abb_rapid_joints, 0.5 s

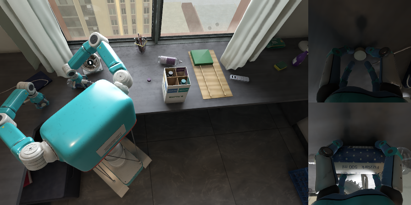R joints 96 42 -109 97 85 -63 83, 484 -194 798, 13 -18 -98, 98 -12 15, 98, tips 0 -58 124, 54 0 124, 0 54 124, -53 0 124. L joints 79 25 -80 62 -95 78 89, 551 105 786, 0 0 -100, 81 59 0, 41, tips 0 28 123, 26 0 123, 0 -26 123, -26 0 122. Torso joints 393. Base. Camera -446 102 1930, 29 -41 -87, -77 -63 4
T_ROB_R: MoveAbsJ [95.7,41.7,-109.5,97.0,85.3,-63.1,83.5], vmax, fine, tool0;
T_ROB_R: g_MoveTo 97.6;
T_ROB_R: Set_thumb [0.0,-57.5,124.4];
T_ROB_R: Set_index [53.9,0.0,124.3];
T_ROB_R: Set_middle [0.0,53.5,124.3];
T_ROB_R: Set_ring [-52.5,0.0,124.2];
T_ROB_L: MoveAbsJ [79.3,25.4,-79.8,62.1,-94.9,77.5,88.6], vmax, fine, tool0;
T_ROB_L: g_MoveTo 40.8;
T_ROB_L: Set_thumb [0.0,27.8,122.9];
T_ROB_L: Set_index [26.1,0.0,122.8];
T_ROB_L: Set_middle [0.0,-26.4,122.6];
T_ROB_L: Set_ring [-26.2,0.0,122.4];
Set_torso [393.1];
Set_base [0.0,0.0,0.0];

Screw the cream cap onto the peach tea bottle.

T_ROB_R: MoveAbsJ [93.6,40.8,-109.8,95.4,83.8,-62.0,83.3], vmax, fine, tool0;
T_ROB_R: g_MoveTo 109.5;
T_ROB_R: Set_thumb [0.0,-60.6,123.5];
T_ROB_R: Set_index [61.4,0.0,123.2];
T_ROB_R: Set_middle [0.0,62.1,123.1];
T_ROB_R: Set_ring [-61.4,0.0,123.0];
T_ROB_L: MoveAbsJ [78.2,24.4,-80.3,60.4,-95.4,76.3,87.8], vmax, fine, tool0;
T_ROB_L: g_MoveTo 46.0;
T_ROB_L: Set_thumb [0.0,29.8,123.5];
T_ROB_L: Set_index [29.5,0.0,123.6];
T_ROB_L: Set_middle [0.0,-29.7,123.5];
T_ROB_L: Set_ring [-29.5,0.0,123.3];
Set_torso [395.2];
Set_base [-0.1,0.0,0.0];
